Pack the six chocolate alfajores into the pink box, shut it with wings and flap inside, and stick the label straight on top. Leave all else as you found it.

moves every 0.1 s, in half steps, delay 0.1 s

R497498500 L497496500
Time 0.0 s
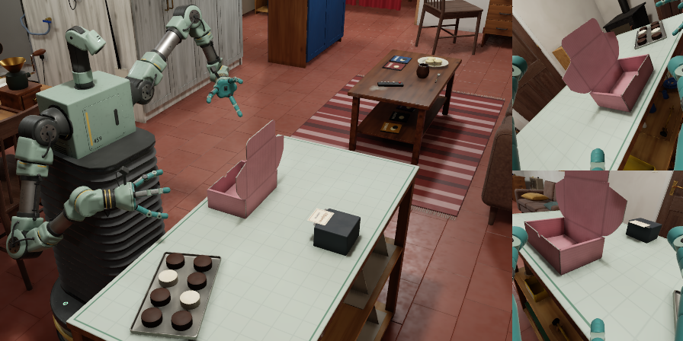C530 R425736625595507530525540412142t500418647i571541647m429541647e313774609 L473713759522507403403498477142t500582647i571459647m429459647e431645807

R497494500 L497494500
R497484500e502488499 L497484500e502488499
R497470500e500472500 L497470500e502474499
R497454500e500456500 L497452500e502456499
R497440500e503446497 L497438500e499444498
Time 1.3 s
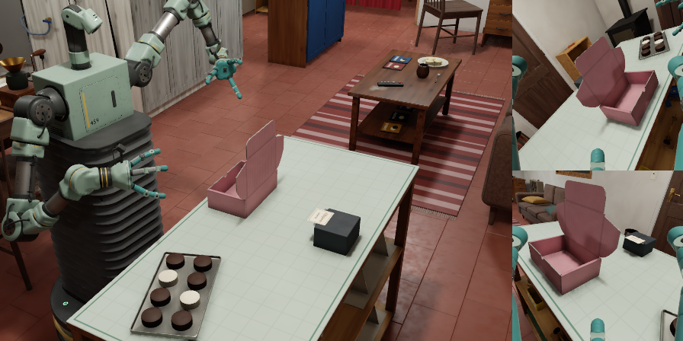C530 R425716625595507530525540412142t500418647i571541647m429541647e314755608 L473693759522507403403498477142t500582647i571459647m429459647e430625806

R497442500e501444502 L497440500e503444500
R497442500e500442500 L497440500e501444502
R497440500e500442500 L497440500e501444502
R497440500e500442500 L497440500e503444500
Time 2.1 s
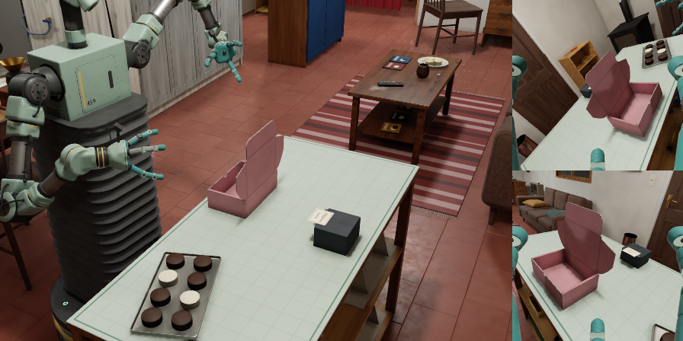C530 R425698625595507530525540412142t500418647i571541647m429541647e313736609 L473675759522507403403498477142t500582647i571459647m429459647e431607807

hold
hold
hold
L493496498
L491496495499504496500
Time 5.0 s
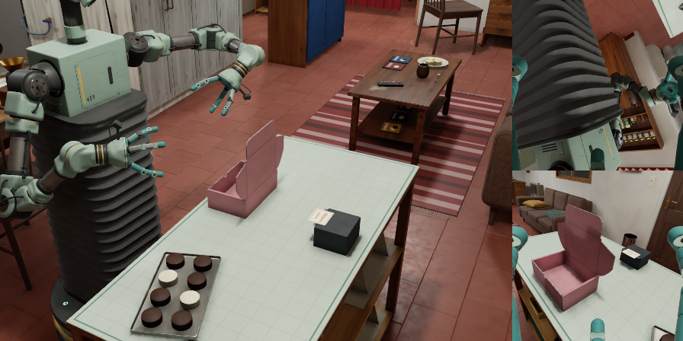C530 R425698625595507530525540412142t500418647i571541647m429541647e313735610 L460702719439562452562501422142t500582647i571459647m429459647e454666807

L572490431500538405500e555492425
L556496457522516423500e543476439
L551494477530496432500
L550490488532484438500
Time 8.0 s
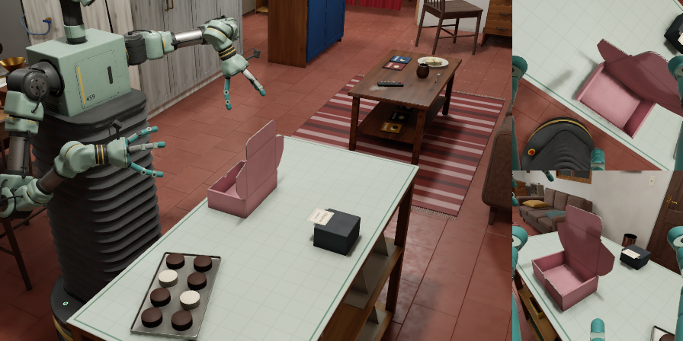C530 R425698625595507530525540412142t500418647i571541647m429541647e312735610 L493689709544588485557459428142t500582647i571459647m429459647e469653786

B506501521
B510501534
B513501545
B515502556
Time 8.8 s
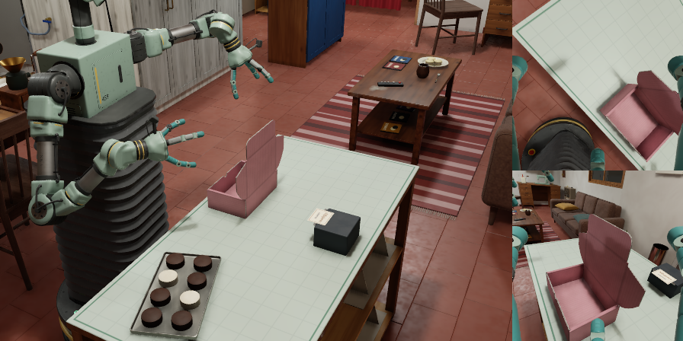C530 R451698642585507552545540420142t500418647i571541647m429541647e346735600 L497689740547588496572459444142t500582647i571459647m429459647e455653809

B521503576
B520503573
B519502568
B516502561
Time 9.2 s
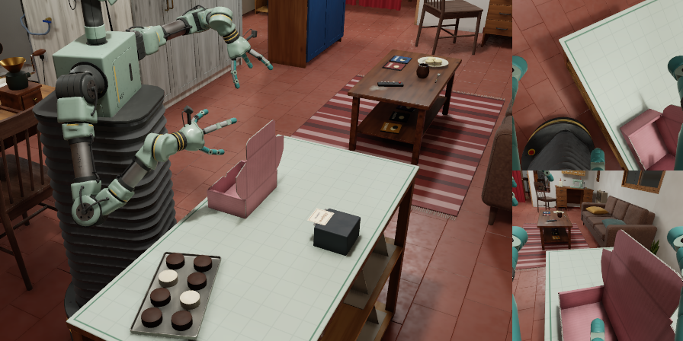C530 R474698666569507572564540434142t500418647i571541647m429541647e385735600 L494689772546588507584459464142t500582647i571459647m429459647e433653830

B514502552
B511502541
B508501528
B504500515
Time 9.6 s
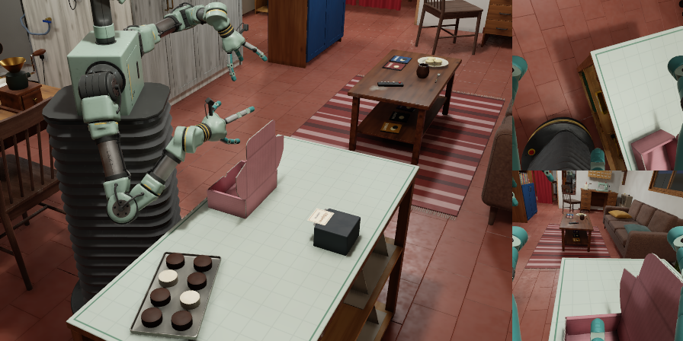C530 R482698681559507580572540443142t500418647i571541647m429541647e400735602 L488689789545588513588459475142t500582647i571459647m429459647e423653837

hold
hold
hold
hold
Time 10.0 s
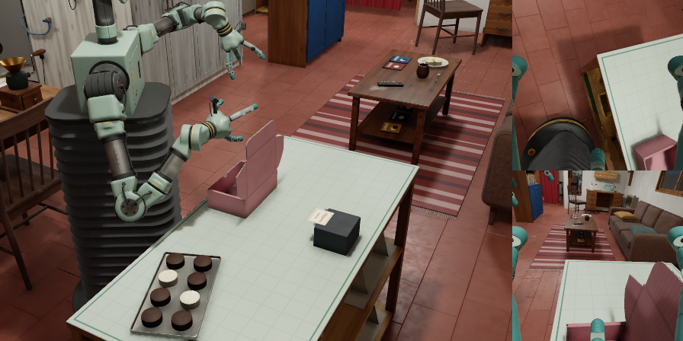C530 R484698684557507582574540445142t500418647i571541647m429541647e404735603 L487689792544588515589459478142t500582647i571459647m429459647e421653838

hold
R506496498496500501500t500504500i497498500m503498500 Lt500496500i496502500m504502500
R511494494493500504500t500512500i490494500m510494500 Lt500488500i490506500m510506500
R515492490488502504500i490494500m510494500 Lt500488500i490506500m510506500
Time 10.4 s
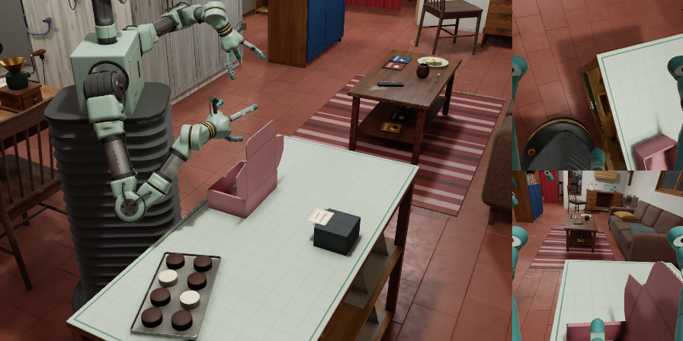C530 R484697684557508582573539445142t500421647i569540647m431540647e405734603 L487689792544588515589459477142t500579647i568460647m432460647e421653838

R521492488485502507500t500510499i491495499m509495499 Lt500490500i491505500m509505500
R529486482475502510500t500506500i491495500m509495500 Lt500494500i491505500m509505500
R538482477466504515500t500505500i490495500m510495500 Lt500495500i490506500m510506500
R539474468458506518500t500505500i490494500m510494500 Lt500495500i491506500m509506500
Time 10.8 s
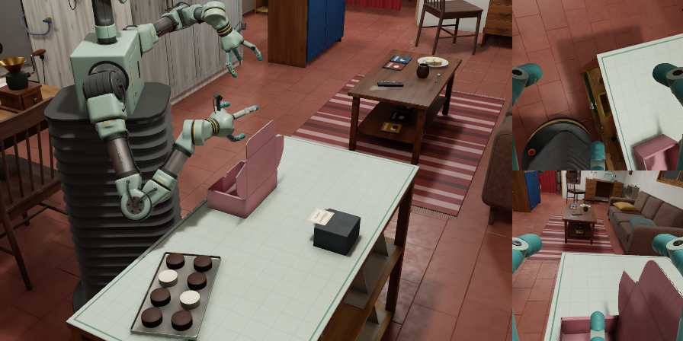C530 R487697683557516580572538441117t500433647i557533647m443533647e411731600 L487689792544588515589459477117t500567647i557467647m443467647e421653838

R535472464454506519500t500506500i490494500m510494500 Lt500494500i490506500m510506500
R527468460453508518500t500508500i490494500m510494500 Lt500493500i490506500m510505500
R517468458451508519500t500508500i490494500m510494500 Lt500492500i490505500m510505500
R506466457451508519500t500509500i491495500m509495500 Lt500492500i490506500m510506500
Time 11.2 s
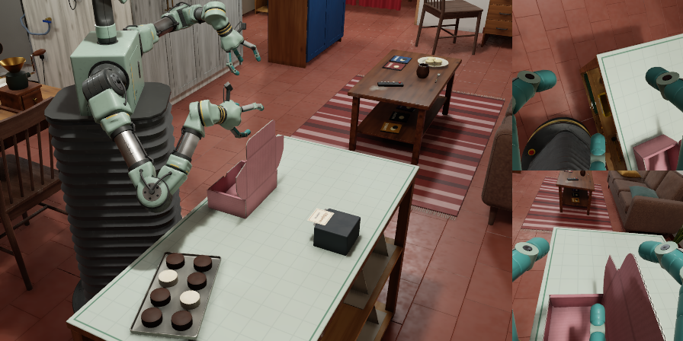C530 R493694678557539572567530432093t500440647i545526647m455526647e427715591 L487689792544588515589459477093t500560647i545474647m455474647e421653838

R498468453450508518500t500509500i496498500m504498500e573372469 Lt500491500i490506500m510506500
R490470449451508516500t500509500i497498500m503498500 Lt500491500i489506500m511506500
R486474445450508515500t500505500i499499500m501499500 Lt500490500i495503500m505503500
R481480438450508515500t500508499i487492497m513492497 Lt500488500i495503500m505503500
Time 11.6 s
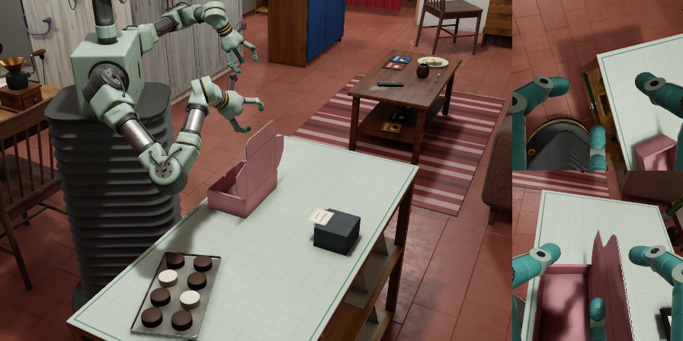C530 R494690671554562557561517423074t500452647i538522647m462522647e439695585 L487689792544588515589459477068t500549647i534481647m466481647e421653838

R478486432449508513500t500503500i499500500m501500500 Lt500488500
R478498422449506513500t500509499i492496498m508496498 Lt500496499i492504498m508505498
R476510414449504513500t500501500i506503501m494503501 Lt500486495i480511492m520511492
R478528400449500513500e481452474 Lt500497500i501499500m499500500
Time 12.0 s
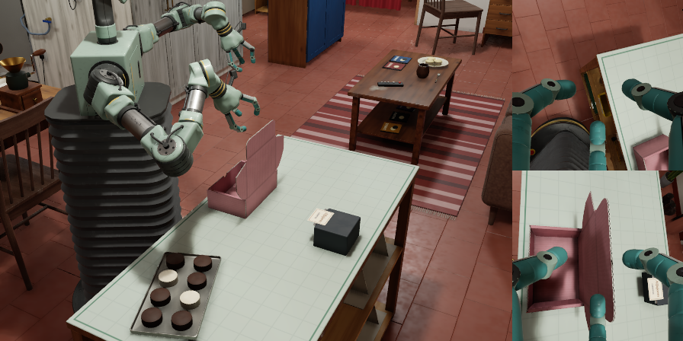C530 R490689658551580532557497418058t500460646i531518646m469518646e442674580 L487689792544588515589459477047t500536646i526485646m474485646e421653838

R478542391449498513500e469474468
R476556382450494512500e454496463
R475564378454490509500
R474574377455484508500
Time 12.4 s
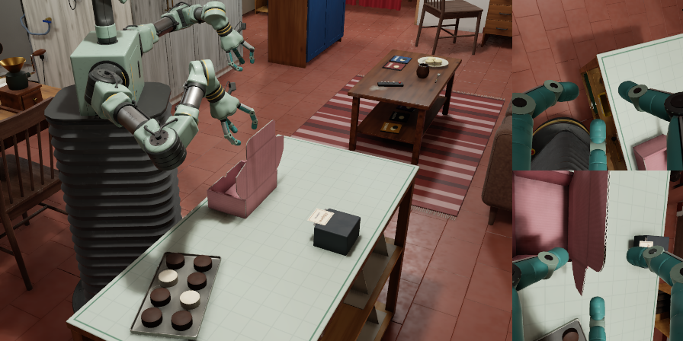C530 R488695644546588513559481421067t500459646i536520647m464520647e438671576 L487689792544588515589459477047t500533647i527484646m473485646e421653838

R473576378458480508500
R470580378462476510500
R465580378466474512500
R461580379472470513500
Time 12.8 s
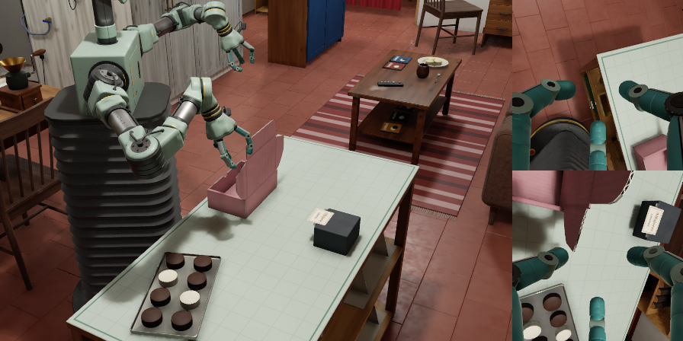C530 R483709622540591495568467435067t500459646i536520647m464520647e422674566 L487689792544588515589459477050t500533647i529483647m472484647e421653838

R457580380476468515500
R454578380480466519500
R451576380485464523500
R450574378490464526500
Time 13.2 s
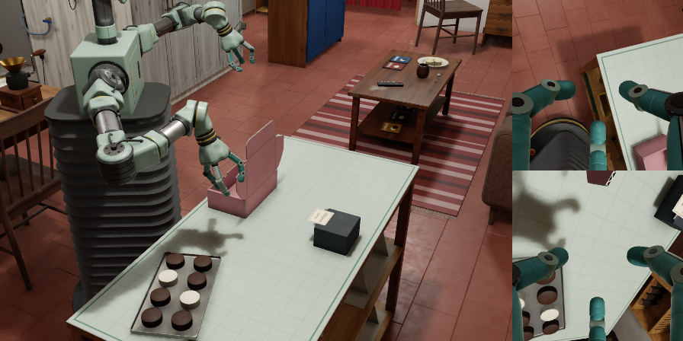C530 R477720605534593490579465450067t500459646i536520647m464520647e408672561 L487689791544588515588459477050t500533647i529483647m471484647e421653838

R450572378496464527500
R451572377501466530500
R453570376505468532500
R455572375509470534500
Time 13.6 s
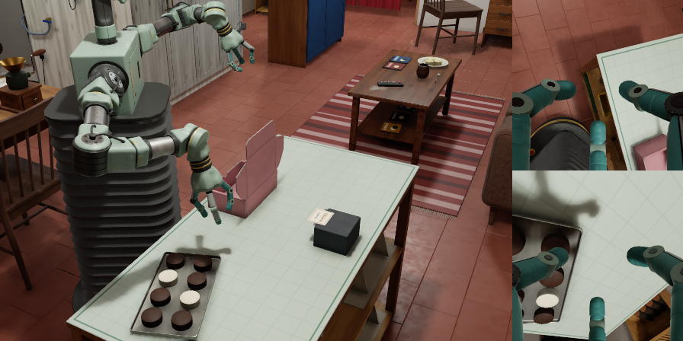C530 R470733586522597492591477467067t500459646i536520647m463520647e396663557 L487689791544588515589459477050t500533647i529483647m471484647e421653838

R459574376512470534500
R462574384516470536500
R468574397518472535500
R474566423518476532500
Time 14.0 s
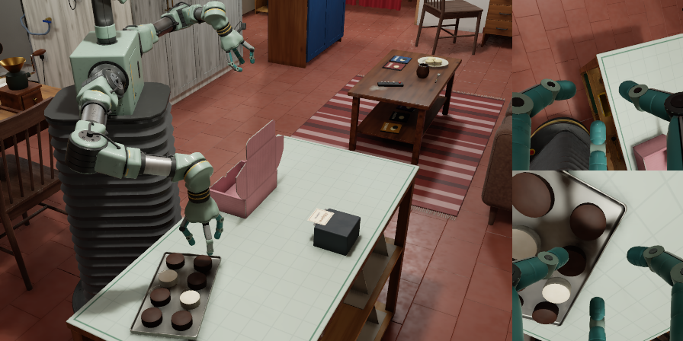C530 R463744567504600500598496481067t500459646i536520647m463521647e394663557 L487689791544588515589459477050t500533647i529483647m471484647e421653838

R482554450516480526500
R489536473511486520500
R493524488506490513500
hold
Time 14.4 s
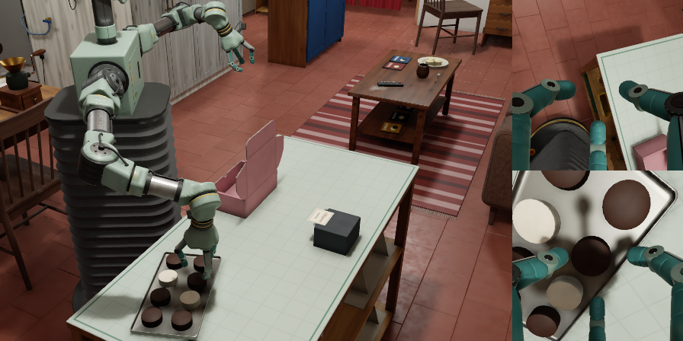C530 R460754557488599509599512493067t500459646i536520647m463521647e400672559 L487689791544588515589459477050t500533647i529483647m471484647e421653838

R497504500
hold
R498498501500500500500
hold
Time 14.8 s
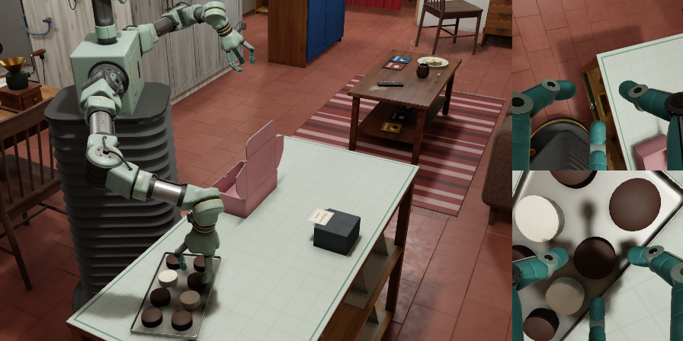C530 R459756556485598510599516496067t500459646i536520647m463521647e402674560 L487689791544588515589459477050t500533647i529483647m471484647e421653838

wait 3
R497496503 L497498503
R497494503 L498498504
hold
hold
L497498503
hold
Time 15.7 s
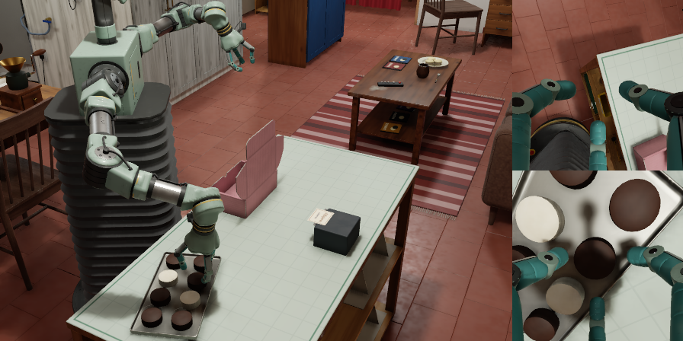C530 R459756557485598510599516496067t500459646i536520647m463521647e402674560 L487689792544588515589459477050t500533647i529483647m471484647e421653838

hold
R492516499
R486536499500502500500
R484550500
R490552500
R494536502
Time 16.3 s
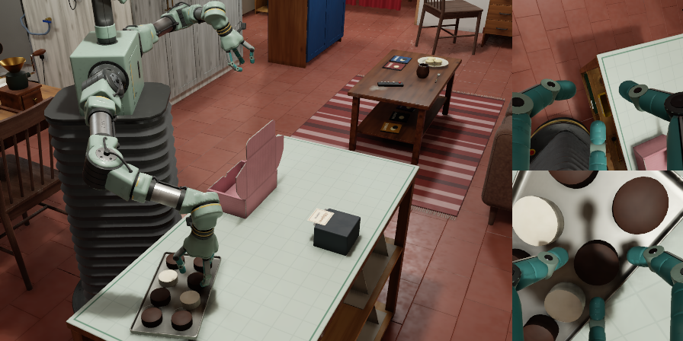C530 R458761556484598510599516495067t500459646i536520647m463521647e402677560 L487689792544588515589459477050t500533647i529483647m471484647e420653838

R496520501
hold
hold
R498498501
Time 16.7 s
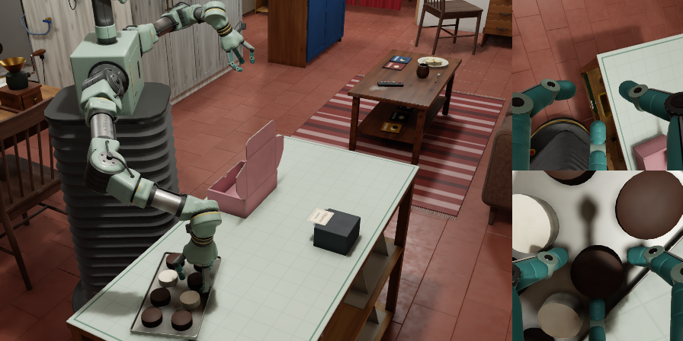C530 R457765556484598510599516495067t500459646i536520647m463521647e402678561 L487689792544588515589459477050t500533647i529483647m471484647e420653838

hold
Rt500504500i496498500m504498500
Rt500511500i489494500m511494500
Rt500511500
Rt500501500i498499500m502499500
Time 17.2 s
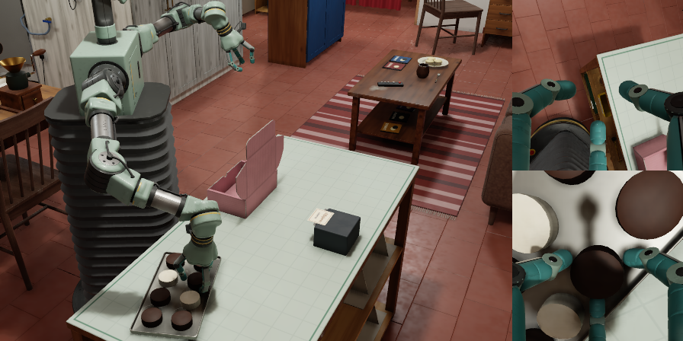C530 R457765556485598510599516495054t500465646i531517647m469517647e402678561 L487689792544588515589459477050t500533647i529483647m471484647e420653838

Rt500503499i495497498m505497498
Rt500507497i490495496m510495496
R498494501t500509497i489494496m511494496
R498472501t500508498
R498448504499500498500
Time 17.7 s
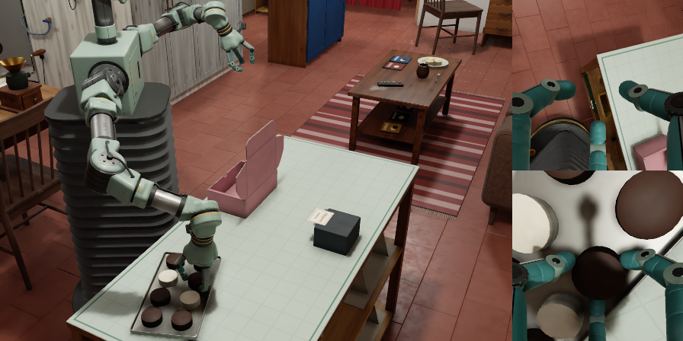C530 R457765556485598510599516495051t500467646i529517646m471516646e402678561 L487689792544588515589459477050t500533647i529483647m471484647e420653838

R499426514491498489500
R498420535485496479500
R499426568478492469500
R501438602475490466500
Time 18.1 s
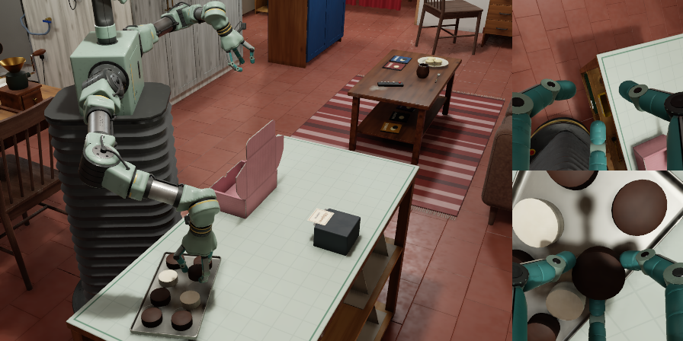C530 R458755559491599505599509495051t500467646i529517646m471516646e396668558 L487689792544588515589459477050t500533647i529483647m471484647e420653838

R505452630475488463500
R508466646475486463500
R511478653478484464500
R515488655481482464500
